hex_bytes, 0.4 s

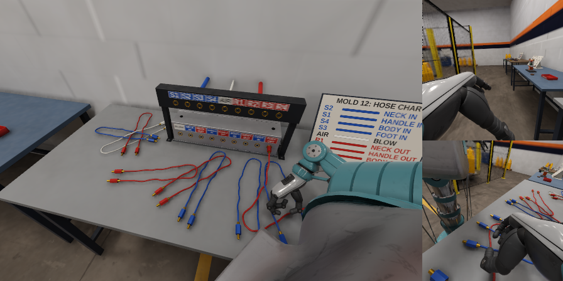R 239 564 264, 11 87 -49, -99 13 0, 14, tips 17 26 106, 17 68 107, 6 43 74. L -588 386 -141, -30 70 65, 95 25 16, 72, tips 15 12 123, 16 -106 124, 6 -44 74. Base. Head -42 42. Camera 1450, 0 67 74, 100 0 0

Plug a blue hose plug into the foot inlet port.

89386B8476EC79758DD97800800800800800800800800800800800800800800800407800800800800800800800800800800800800800800
